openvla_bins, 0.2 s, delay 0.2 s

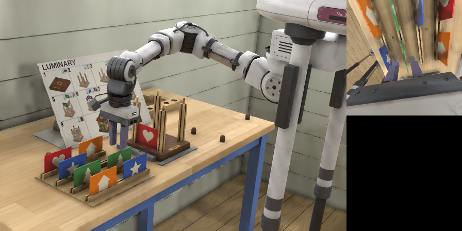R -163 81 1433, -8 94 33, -79 -26 55, 30. Base. Camera 1509, 7 -94 -33

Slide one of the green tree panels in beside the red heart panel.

127 138 132 128 128 128 69 128 128 128
